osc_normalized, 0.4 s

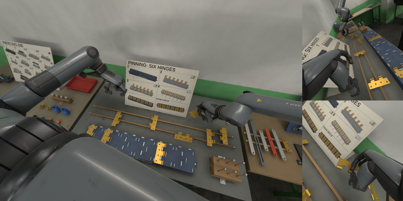R 525 -83 101, -2 8 -100, 86 51 3, 0, tips 17 36 108, 24 53 110, 6 44 67, -13 42 59. L 399 379 178, -21 -6 -98, -36 93 2, 30, tips 17 -15 108, 27 -78 109, 6 -44 75, -13 -40 67. Base. Head 26 54. Camera 116 32 675, 53 26 -81, 44 -90 0

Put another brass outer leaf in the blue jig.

[-0.403, 0.018, 0.003, 0.026, -0.016, 0.433, 1.00, 0.006, 0.013, -0.006, 0.000, -0.012, -0.013, 0.000, 0.006, -0.013, -0.001, -0.001, -0.006, 0.000, 0.000, 0.000, 0.000, 0.000, 0.000, 0.38, 0.000, 0.000, 0.000, 0.000, 0.000, 0.000, 0.000, 0.000, 0.000, 0.000, 0.000, 0.000, 0.000, 0.000, 0.000, 0.000, 0.000]
